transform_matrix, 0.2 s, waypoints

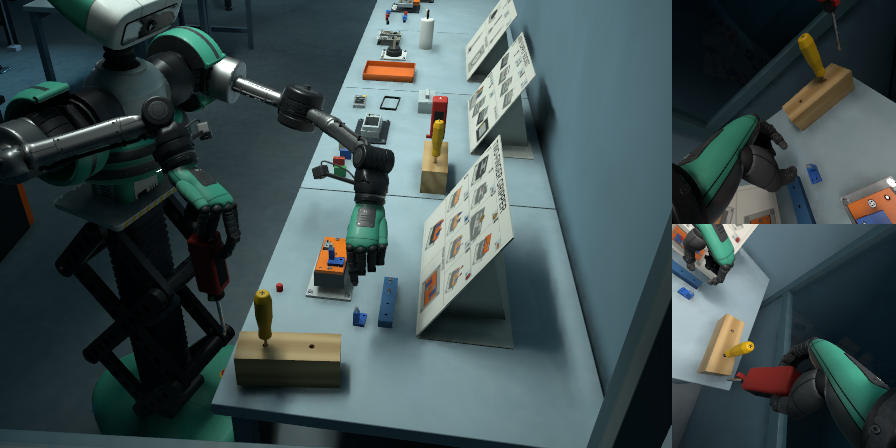R 438 -297 294, 0 -31 -95, 100 1 0, 37, tips 13 18 124, 22 70 125, 7 71 126, -10 43 56, -21 37 54. L 598 -63 135, 0 -1 -100, -30 95 -1, 17, tips 15 -24 125, 15 -69 126, 7 -43 74, -10 -40 66, -22 -39 60. Base. Camera 975 -943 883, -36 75 -55, 90 43 0
right matrix: -0.008 1.000 0.000 0.438 0.949 0.008 -0.314 -0.297 -0.314 -0.003 -0.949 0.294; gripper: 0.037; thumb: 0.013 0.018 0.124; index: 0.022 0.070 0.125; middle: 0.007 0.071 0.126; ring: -0.010 0.043 0.056; little: -0.021 0.037 0.054
left matrix: -0.953 -0.301 -0.003 0.598 -0.301 0.953 -0.014 -0.063 0.007 -0.012 -1.000 0.135; gripper: 0.017; thumb: 0.015 -0.024 0.125; index: 0.015 -0.069 0.126; middle: 0.007 -0.043 0.074; ring: -0.010 -0.040 0.066; little: -0.022 -0.039 0.060
base: 0.000 0.000 0.000

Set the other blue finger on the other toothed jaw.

right matrix: -0.009 1.000 0.000 0.438 0.949 0.008 -0.315 -0.296 -0.315 -0.003 -0.949 0.295; gripper: 0.022; thumb: 0.014 0.035 0.121; index: 0.022 0.063 0.123; middle: 0.006 0.061 0.123; ring: -0.011 0.043 0.056; little: -0.020 0.038 0.055
left matrix: -0.956 -0.292 0.003 0.600 -0.292 0.956 -0.008 -0.062 0.000 -0.009 -1.000 0.088; index: 0.015 -0.069 0.125; middle: 0.007 -0.044 0.073; little: -0.021 -0.039 0.060
